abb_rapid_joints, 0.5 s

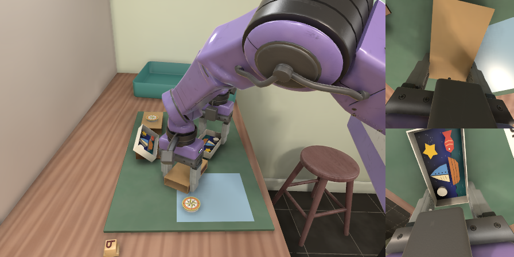R joints 111 39 55 106 -58 -77 0, 481 -161 30, 1 -1 -100, 99 -15 1, 62. L joints 120 7 39 89 -33 -59 -32, 514 58 22, 0 0 -100, -98 18 0, 66. Torso joints 687. Base. Camera 359 533 466, 23 -83 -51, -96 -29 5
T_ROB_R: MoveAbsJ [111.0,39.2,54.8,106.3,-58.1,-77.2,0.2], vmax, fine, tool0;
T_ROB_R: g_MoveTo 62.3;
T_ROB_L: MoveAbsJ [120.1,6.5,38.5,89.2,-33.2,-58.9,-31.5], vmax, fine, tool0;
T_ROB_L: g_MoveTo 66.5;
Set_torso [687.4];
Set_base [0.0,0.0,0.0];

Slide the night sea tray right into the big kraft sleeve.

T_ROB_R: MoveAbsJ [110.5,36.4,54.8,105.8,-58.0,-75.6,3.2], vmax, fine, tool0;
T_ROB_R: g_MoveTo 61.2;
T_ROB_L: MoveAbsJ [119.8,6.4,38.6,89.0,-33.2,-58.9,-31.6], vmax, fine, tool0;
T_ROB_L: g_MoveTo 65.1;
Set_base [-0.1,0.0,0.0];
